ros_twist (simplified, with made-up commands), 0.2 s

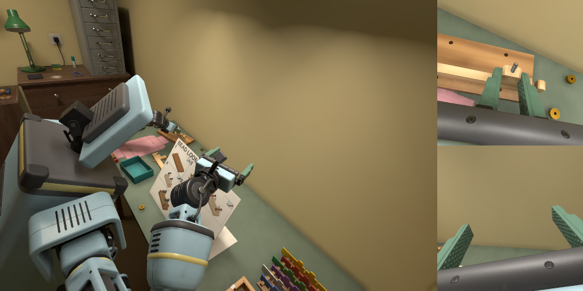R 505 -313 383, 94 35 -7, 35 -94 -3, 110. L 657 347 104, 74 20 -64, 26 -97 0, 23. Base. Camera 124 -678 770, 55 63 -55, 80 -59 11

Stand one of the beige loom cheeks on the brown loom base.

right_twist: {linear: {x: 0.000, y: 0.000, z: 0.000}, angular: {x: 0.00, y: 0.00, z: 0.00}}
right_gripper: {position: 0.110}
left_twist: {linear: {x: 0.001, y: 0.002, z: -0.001}, angular: {x: -0.02, y: -0.01, z: -0.01}}
left_gripper: {position: 0.000}
cmd_vel: {linear: {x: 0.000, y: 0.000}, angular: {z: 0.00}}
